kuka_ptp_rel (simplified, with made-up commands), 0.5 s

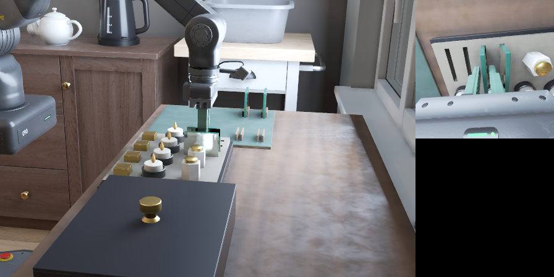R joints 4 53 75 0 52 -5, 621 -105 82, 0 0 -100, 1 -100 0, 15. Torso joints 435. Base. Camera 800 -1253 464, -14 94 -32, 99 15 1

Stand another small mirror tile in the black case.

PTP_REL {A1 -0.06, A2 -2.20, A3 -0.54, A4 0.01, A5 2.80, A6 0.05}
